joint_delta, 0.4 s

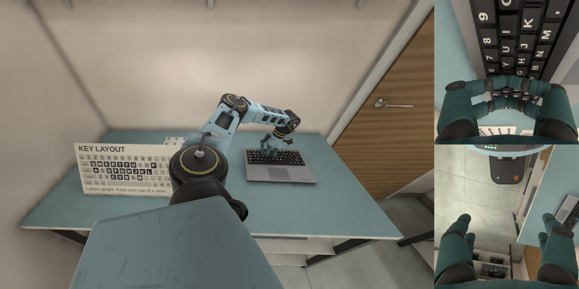R joints 144 19 -90 96 144 -101 -8, 285 -7 1236, 0 0 -100, 0 100 0, 112, tips 19 -66 131, 19 66 131, -19 66 131, -19 -66 131. L joints 85 67 -107 63 -87 84 -108, 428 545 824, -26 7 -96, -25 -97 0, 0, tips 19 6 108, 19 -6 108, -19 -6 109, -19 5 110. Torso joints 671. Base. Head 77 42. Camera 71 83 1378, 16 72 -68, 98 -22 0

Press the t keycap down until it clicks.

R498495499494499499498500 L488490499484505491493501t500494496i500510493m500512490r500488490 B500500500 E500500
